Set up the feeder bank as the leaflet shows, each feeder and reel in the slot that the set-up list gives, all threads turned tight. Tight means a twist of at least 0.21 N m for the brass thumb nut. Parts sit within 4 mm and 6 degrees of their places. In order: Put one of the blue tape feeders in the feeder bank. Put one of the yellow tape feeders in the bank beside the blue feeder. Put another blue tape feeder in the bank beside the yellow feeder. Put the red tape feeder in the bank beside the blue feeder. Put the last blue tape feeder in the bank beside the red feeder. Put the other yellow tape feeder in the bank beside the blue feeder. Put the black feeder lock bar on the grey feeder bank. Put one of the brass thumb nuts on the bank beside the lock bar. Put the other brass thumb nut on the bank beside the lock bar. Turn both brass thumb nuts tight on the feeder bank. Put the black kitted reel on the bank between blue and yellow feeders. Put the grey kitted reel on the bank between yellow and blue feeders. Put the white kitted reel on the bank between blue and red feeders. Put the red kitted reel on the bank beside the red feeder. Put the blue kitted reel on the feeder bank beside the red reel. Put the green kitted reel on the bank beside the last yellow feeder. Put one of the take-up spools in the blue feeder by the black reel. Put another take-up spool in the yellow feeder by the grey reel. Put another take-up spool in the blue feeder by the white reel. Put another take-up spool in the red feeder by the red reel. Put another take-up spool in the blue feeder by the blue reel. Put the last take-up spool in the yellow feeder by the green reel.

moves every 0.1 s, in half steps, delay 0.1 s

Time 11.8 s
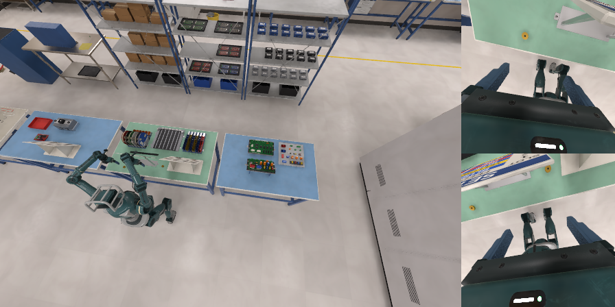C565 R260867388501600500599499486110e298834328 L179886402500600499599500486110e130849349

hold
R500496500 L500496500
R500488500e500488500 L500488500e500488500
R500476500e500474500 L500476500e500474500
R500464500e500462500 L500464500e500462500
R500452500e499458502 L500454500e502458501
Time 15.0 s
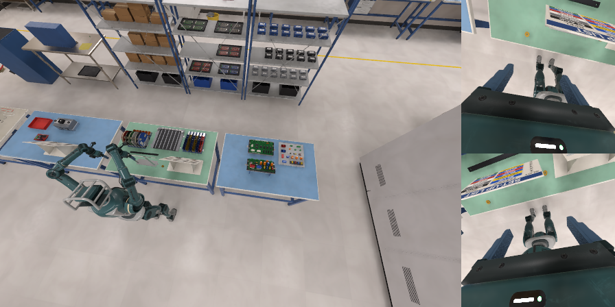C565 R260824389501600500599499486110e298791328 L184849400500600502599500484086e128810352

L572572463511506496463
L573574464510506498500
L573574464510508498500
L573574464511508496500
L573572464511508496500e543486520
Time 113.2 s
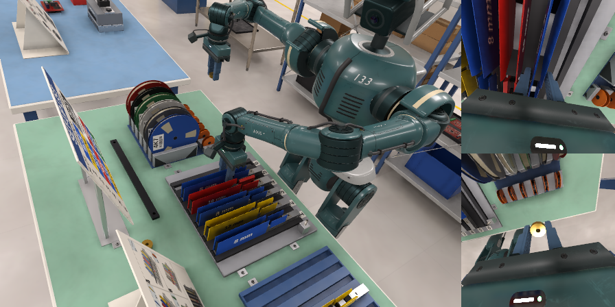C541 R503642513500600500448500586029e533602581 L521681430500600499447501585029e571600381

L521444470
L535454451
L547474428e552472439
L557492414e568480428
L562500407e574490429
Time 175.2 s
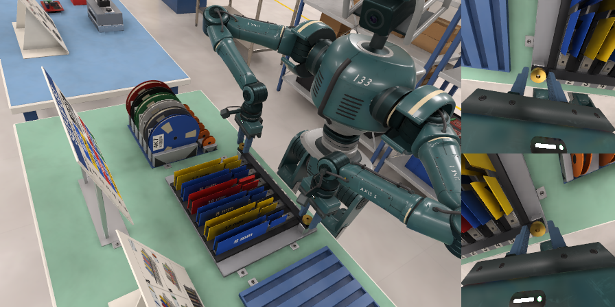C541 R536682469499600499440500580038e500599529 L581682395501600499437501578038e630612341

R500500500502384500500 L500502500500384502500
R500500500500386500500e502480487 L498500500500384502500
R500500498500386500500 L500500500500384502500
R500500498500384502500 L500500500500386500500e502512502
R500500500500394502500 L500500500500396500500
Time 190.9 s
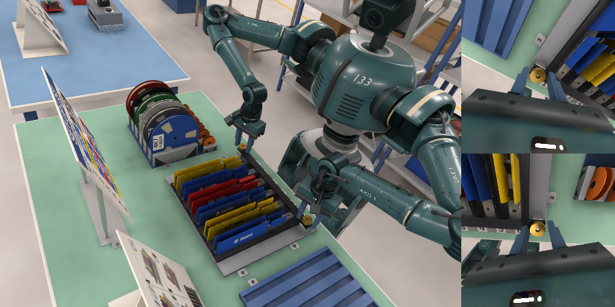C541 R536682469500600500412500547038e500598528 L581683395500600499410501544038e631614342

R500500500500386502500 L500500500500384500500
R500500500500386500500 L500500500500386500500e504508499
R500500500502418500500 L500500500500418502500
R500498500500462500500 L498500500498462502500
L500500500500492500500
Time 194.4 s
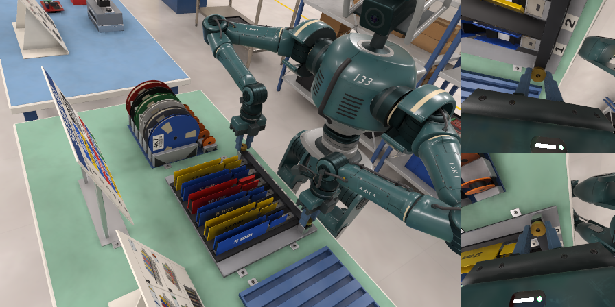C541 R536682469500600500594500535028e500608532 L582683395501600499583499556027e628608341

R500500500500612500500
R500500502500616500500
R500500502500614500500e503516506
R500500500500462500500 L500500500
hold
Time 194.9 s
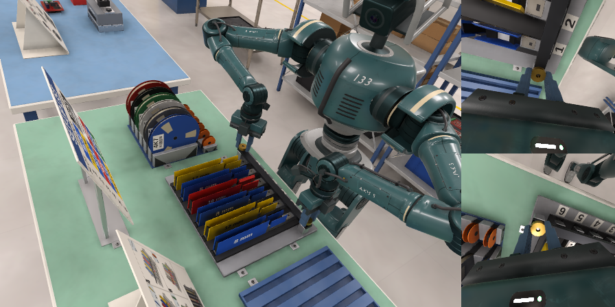C541 R536682469499600500594501465027e501612533 L582683395501600499583499556027e628608341

hold
hold
hold
R500500500500506500500 L500500500500506500500
R500500500500512500500 L500500500500512500500
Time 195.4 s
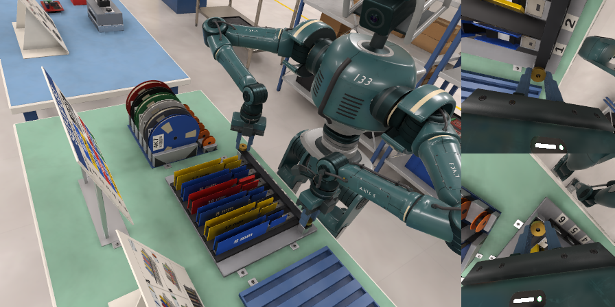C541 R536682469499600500600501491027e501611533 L582683395501600499584499555027e628608341

L500500500500510500500
R500500500500506500500
L500500500500502500500
hold
L500500500500508500500
L500500500500544500500
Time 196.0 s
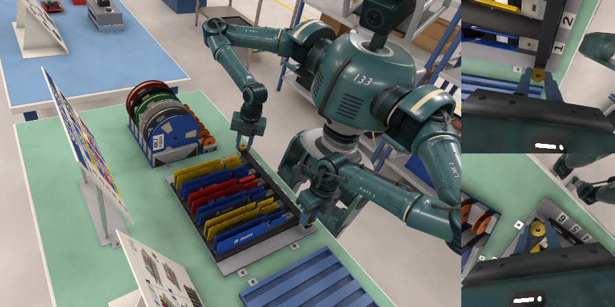C541 R536682469499600500599501487027e501611533 L582683395501600499586499551027e628608341

L500500500500584500500
L500500500502606498500
L500500500502606498500e492482500
R500500500500500500500 L500500500500466500500
hold
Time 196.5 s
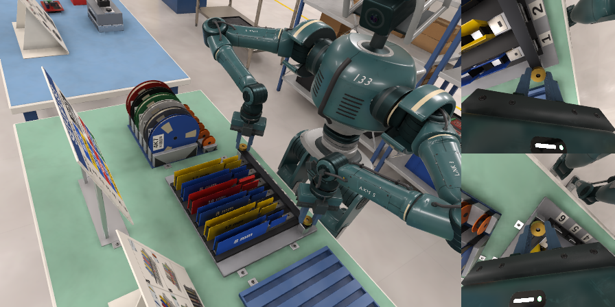C541 R536682469499600500599501487027e501611533 L581683395501600499599498485028e627606341

hold
hold
hold
L500500500500504500500
L500500500500510500500
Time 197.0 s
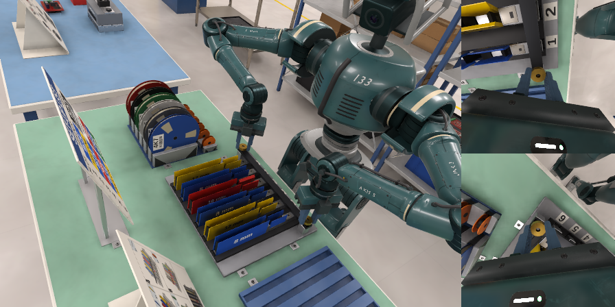C541 R536682469499600500599501487027e501611533 L581683395501600499598499519027e628607341

hold
hold
hold
R500500500500500500513 L500500500500504500513
hold
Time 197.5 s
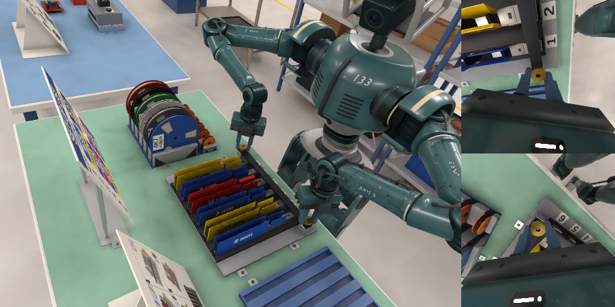C541 R536682469499600500599501487032e501611533 L581683395501600499599499516027e628607341

hold
hold
R498488500 L502486498
R494464503 L503462493
R479446508502486502483 L507442482498480502500
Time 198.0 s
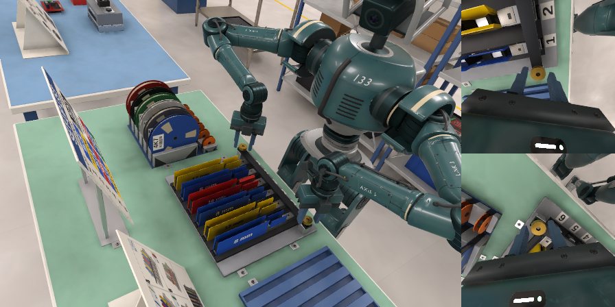C541 R535679469500600500599501487040e501609534 L582680394501600499599499515040e629605341

R457438518504462501500 L514438465498446502500
R436440526507440503500 L521442449500418500500
R420444531507430503500 L523446441500408500500
R413448535509426504500 L525450436500408500500
R411450537509426504500e523470546 L525452436500408502500
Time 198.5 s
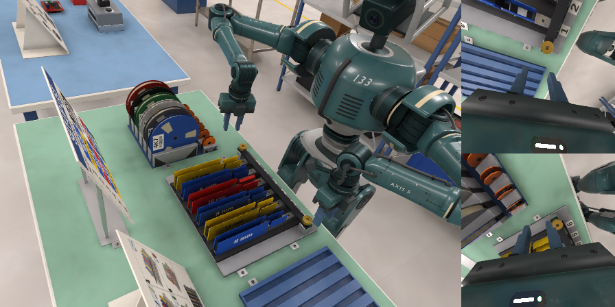C541 R519664475496600504593502536023e505601547 L587664382501600499568500573040e649601342

R411450535509426504500 L525450436500408502500
R411450535507426505500 L526450436500408500500
R411452535507424505500 L525452436500408500500
R409454536507424507500 L525452436500408500500
R407460536507422507500 L525452438500410500500
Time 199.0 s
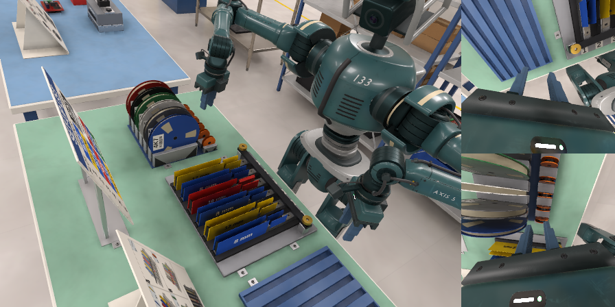C541 R498652484489599505556502583023e510597555 L593653367500600500500500600040e663601345

R405466536506420509500 L525454440500412500500
R403476535504418509500 L521462449500426500500
R401484535502416510500 L513472463500446500500
R405488534500418510500e516500521 L506484478498470498500
R410492531500422508500 L502494491498488498500
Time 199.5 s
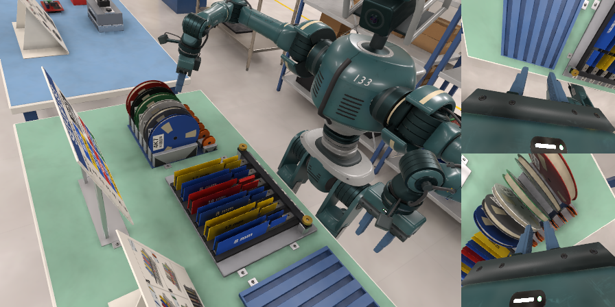C541 R471645493480598495480501598023e515598564 L598643354500600500439501579040e671602349

R426494526500434508500 L502498498
R446498518499452506500
R469498510501472504500
R489500504500488502500
R498500500
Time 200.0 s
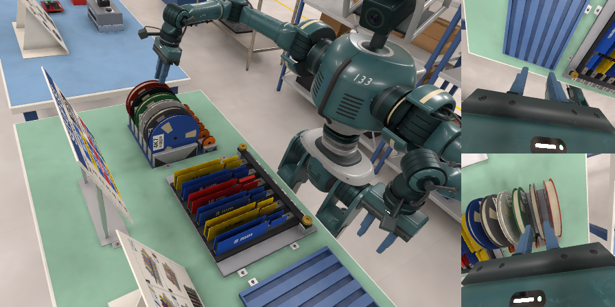C541 R458644498480597487445500584023e516598564 L598643354501600499438501578040e671602349

hold
hold
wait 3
R500522498
R500544498498502500500
R500556498
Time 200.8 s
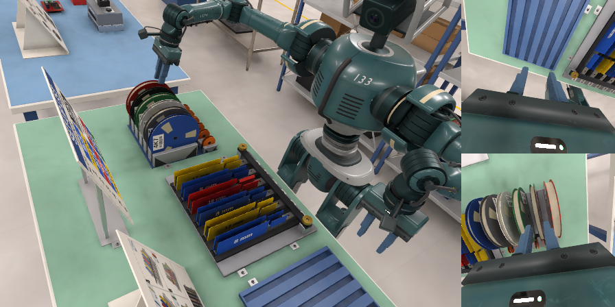C541 R458647497479597487445500584023e516599564 L598643354500600499438501578040e671602349

R500554500
R500540500
R500526500
hold
hold
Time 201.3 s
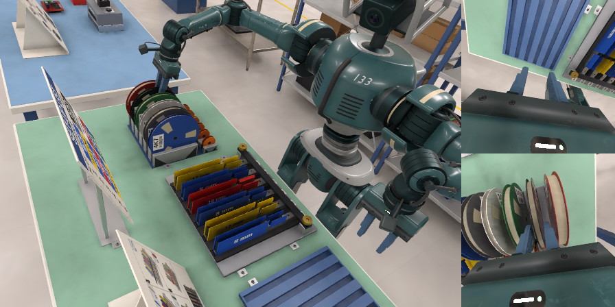C541 R458657497479597486446501584023e516601565 L598643354500600499438501578040e671602349

R500500500
R500500500500500500477
hold
hold
hold
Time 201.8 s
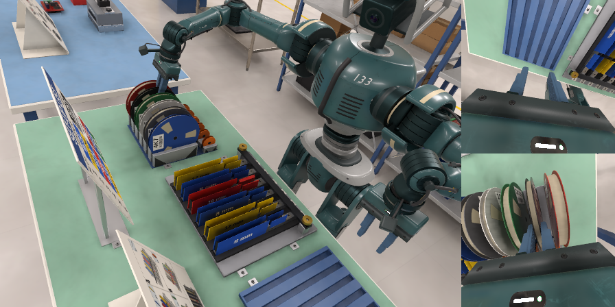C541 R458657497479597486446501584011e516601565 L598643354500600499438501578040e671602349

hold
hold
R500486500
R500462500
R500430498
R502404498
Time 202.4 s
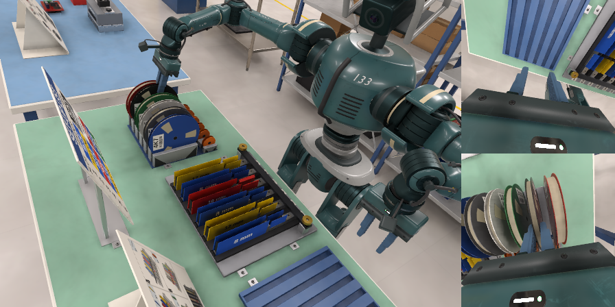C541 R458650497479597486446501584011e516600565 L598643354501600499438501578040e671602349

R503388495
R506384491e491468483
R508386486e490460480
R509386484
R516398477
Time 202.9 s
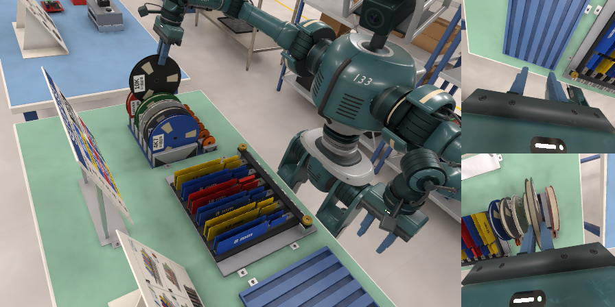C541 R460620495479597486446500584011e514592560 L598642354500600499438501578040e671602349

R525416463
R538442444
R551468425
R560486411
R563496404e482474450
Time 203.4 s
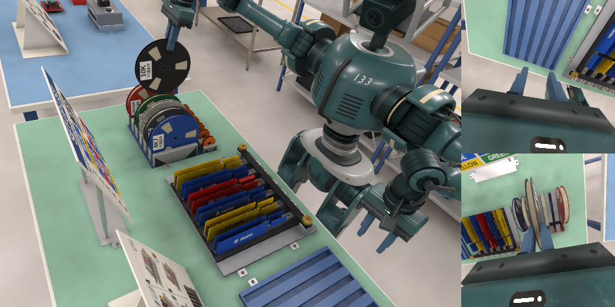C541 R471607479479597487446499584011e509585550 L598643354501600499438501578040e671602349

R565500402498500498500e483472444
R565502404e484474440
R567506404e485474434
R565514404
R566520406
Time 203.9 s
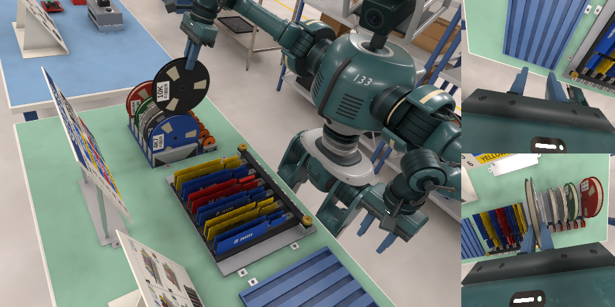C541 R488609454479597487446500584011e505578534 L598642354500600499438501578040e671602349

R564526406
R564530406
R564530406
R564530408
R564528408e511490406
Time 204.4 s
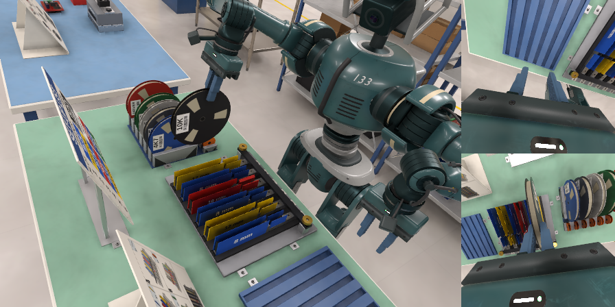C541 R505616430479597487447500585011e504576511 L598643354501600499438501578040e671602349

R564530408e518492403
R564530406e522500402
R564530406e528504401
R564528406
R564530408
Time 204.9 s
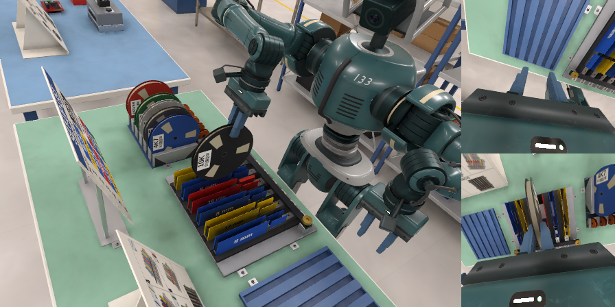C541 R521624406479597487447500585011e510576485 L598642354501600499438501578040e671602349

R564530408
R562528409
R559528413
R546530432500500500500
R527530460
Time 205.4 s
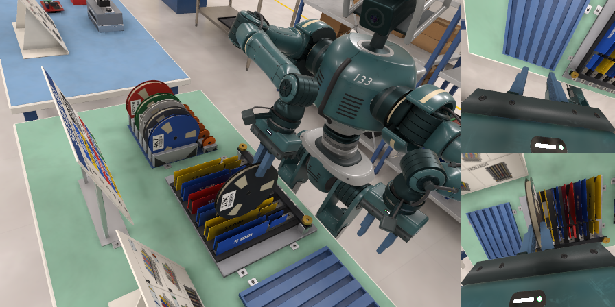C541 R537633384479597487447500585011e524581463 L598643354501600499438501578040e671602349

R509522484
R500510498
hold
hold
hold
hold
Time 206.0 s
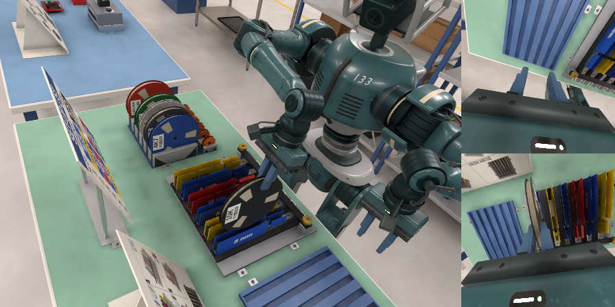C541 R538636382479597487447500585011e525582461 L598643354500600499438501578040e671602349

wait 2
R496512499500498502500
R494528499498498502500
R496542501
R498546500
R498552500
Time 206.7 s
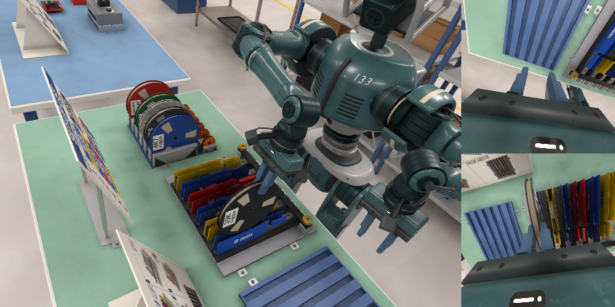C541 R537642382479597486446500584011e524586461 L598643354500600499438501578040e671602349

R500556500
R500548500
R500532500
R500514500
R500504500
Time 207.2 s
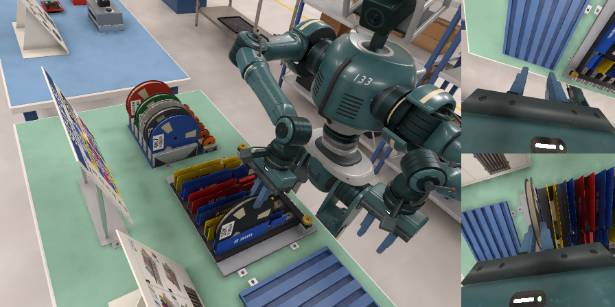C541 R537653382479597486446500584011e523591460 L598642354500600499438501578040e671602349

hold
hold
R500500500
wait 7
R500500500500500500510
R500500500500500500509
hold
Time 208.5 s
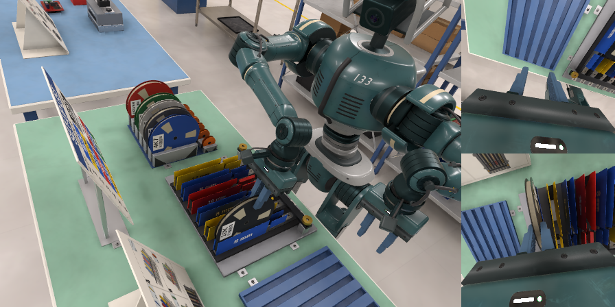C541 R537653382479597486446500584020e523591460 L598643354500600499438501578040e671602349

hold
R500494500
R500472500
R496448503500500500507
R488436514
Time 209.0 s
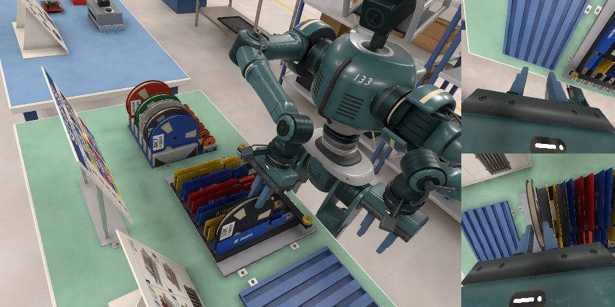C541 R537648382479597486446500584025e523588461 L598643354500600499438501578040e671602349

R476440533
R458464559
R446490578
R437504587
R438506589
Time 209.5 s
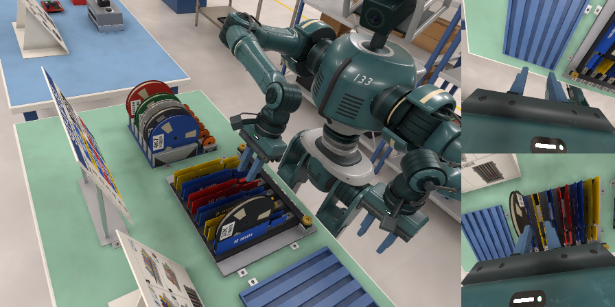C541 R526640397479597486446500584027e512583476 L598643354500600499438501578040e671602349

R438506591
R438506589
R438506589
R438506589
R438506589
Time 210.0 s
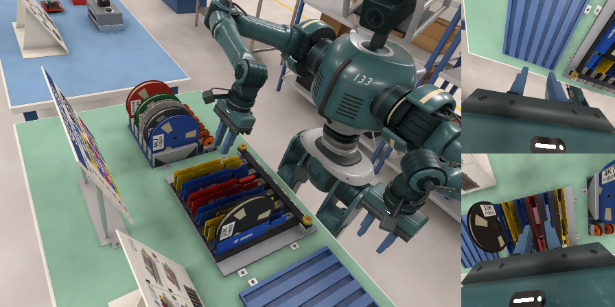C541 R510641421479597486446501584027e502585502 L598643354500600499438501578040e671602349

R438506589e488506598
R440506589e496504594
R440504589
R438506591
R438506591
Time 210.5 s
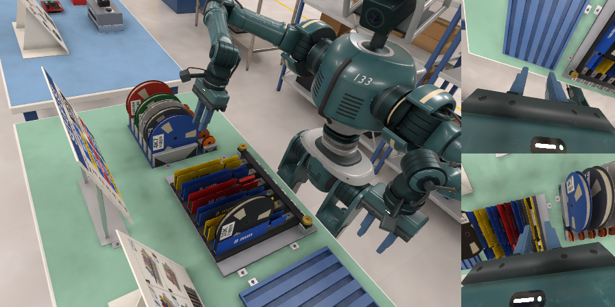C541 R494643444479597486446501584027e501587528 L598643354500600499438501578040e671602349

R438506589
R440504589
R443504584
R448504577
R460504557e518504539
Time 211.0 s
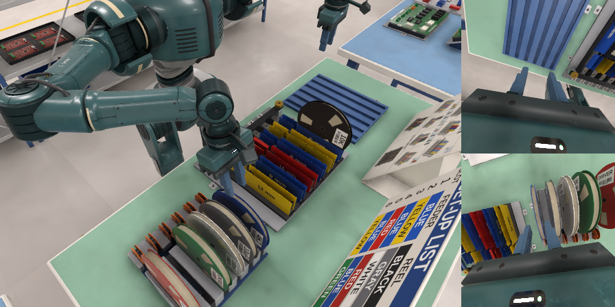C549 R502639342519597484433501426027e416589348 L580638487501600501440501420040e566597558

R470502466498502502500
R487500485
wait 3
R500500500
hold
hold
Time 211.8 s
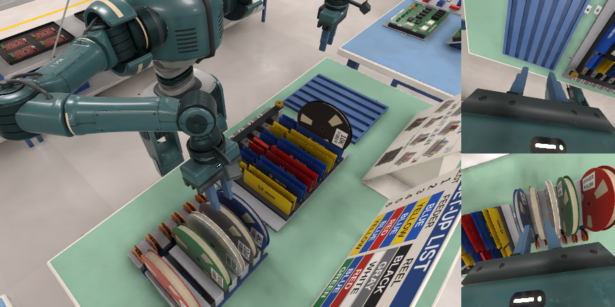C549 R498640338518597483432500427027e412588349 L580638487501600501440501420040e566597558

R500522500
R500544500502498500500
R500558500
R500554500500500500500
R500540500
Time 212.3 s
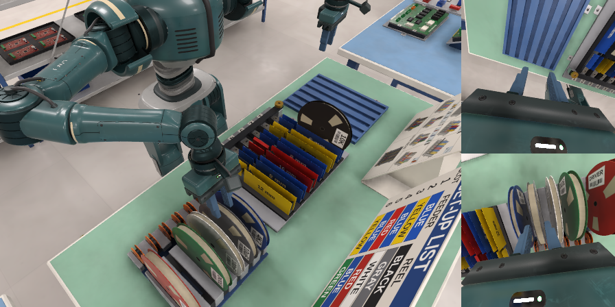C549 R498650338518597484433500426027e412592349 L580638487501600501440501420040e566597558

R500524500
hold
R500504500
hold
R500500500500500500473
hold
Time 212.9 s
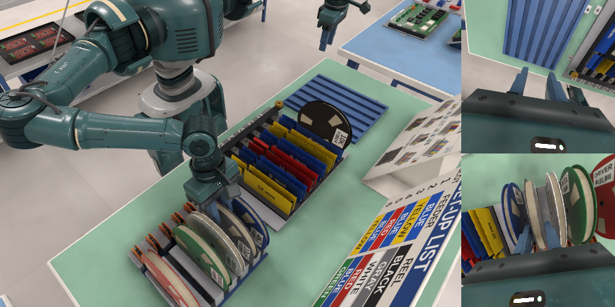C549 R498653338518597483432500426027e413593349 L580638487501600501440501420040e566597558

hold
hold
hold
hold
R500486500
R500464500
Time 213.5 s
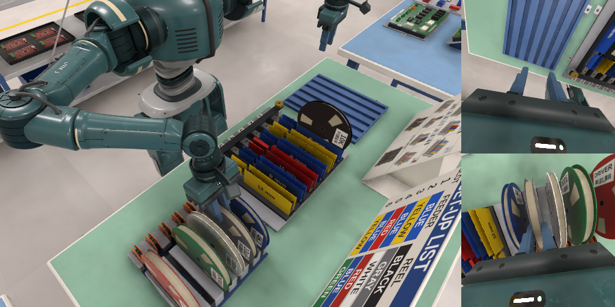C549 R498653338518597484432500426015e413593349 L580638487501600501440501420040e566598558

R502434502
R502408502
R504390504e504462504
R504386506e510460505
R505386508e514460505
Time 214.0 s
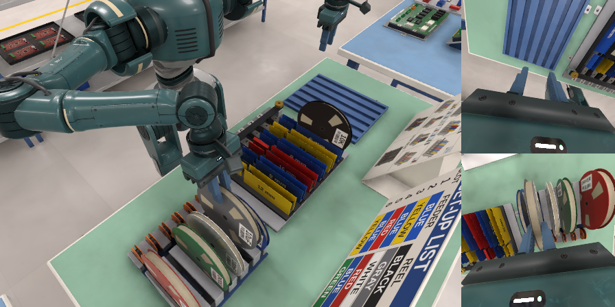C549 R498629339518597483433500426015e413585349 L580638487501600501440501420040e566597558

R507388509e520458505
R513394513e526458506
R520406523e530456508
R535434541
R552468562
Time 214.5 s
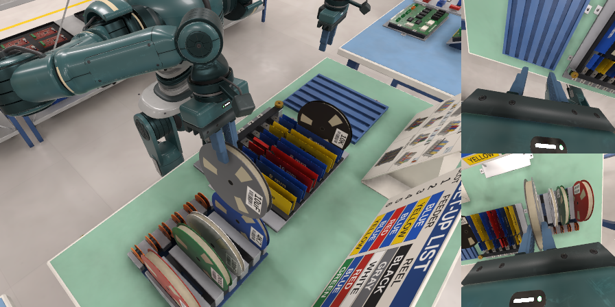C549 R503604344518597483432500426015e421574351 L580638487501600501440501420040e566597558

R567502577
R570520583
R570530583e570486509
R568532583502500498500e573486513
R570532583e577486517
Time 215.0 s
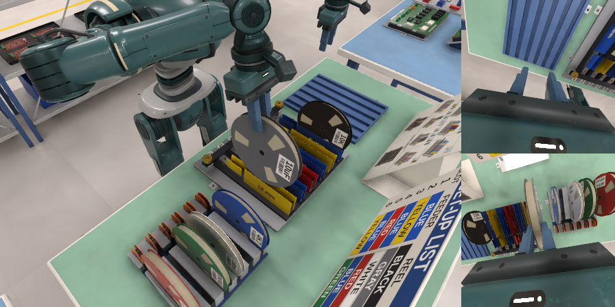C549 R520609365518597483432500426015e439570353 L580638487501600501440501420040e566598558

R570532583
R570532583
R568532583
R568532583
R569532581
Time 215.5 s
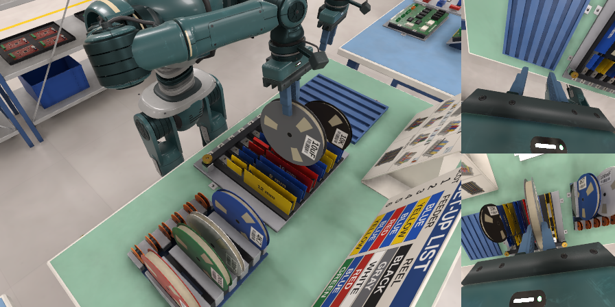C549 R538618387518597484432500426015e462569360 L580638487501600501440501420040e566597558

R569532581
R568532583
R567532581
R563532577e570510563
R550532558
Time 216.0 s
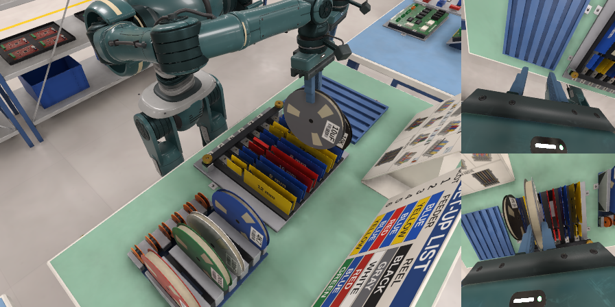C549 R556627407518597484432500427015e483572375 L580638487501600501440501420040e566597558

R528530534
R511522511
R502510502
hold
hold
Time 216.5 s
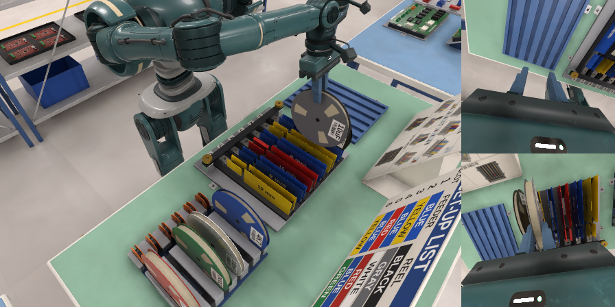C549 R560632412518597484432500426015e487574379 L580638487501600501440501420040e566597558

hold
hold
R498512498498500500500
R498526496
R498540498498498500500
R500546498
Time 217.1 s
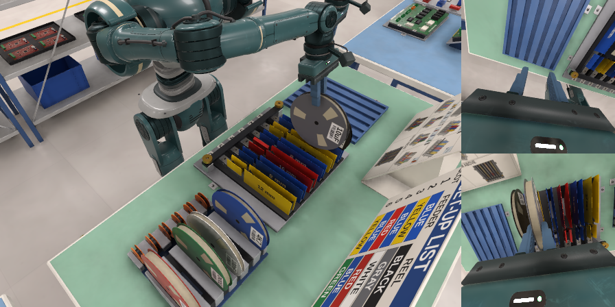C549 R560636411518597483433500426015e487576378 L580638487501600501440501420040e566597558

R500554500
R500554500
R498546500
R500530500
R500514500
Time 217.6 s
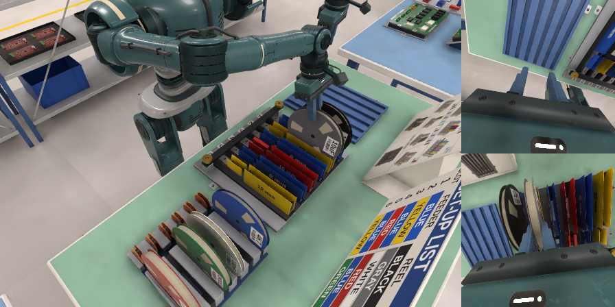C549 R560649411518597483433500426015e489582377 L580638487501600501440501420040e566597558

R500504500
hold
hold
R498502500500500500510
R500502500500500500509
hold
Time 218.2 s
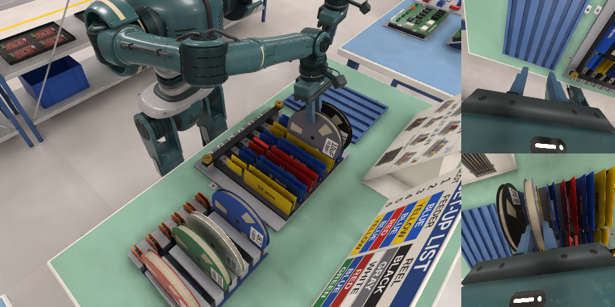C549 R560649411519597483433500426024e489583377 L580638487501600501440501420040e566598558

hold
R500484500
R500454500
R491434489
R476434474
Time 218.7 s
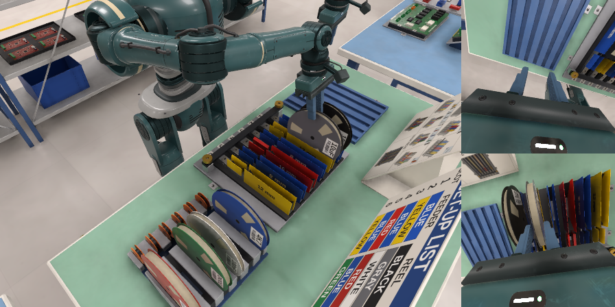C549 R559642411519597483433500426024e487579377 L580638487501600501440501420040e566597558

R457452451
R441480430
R428500413
R424508409e412496436
R424506411
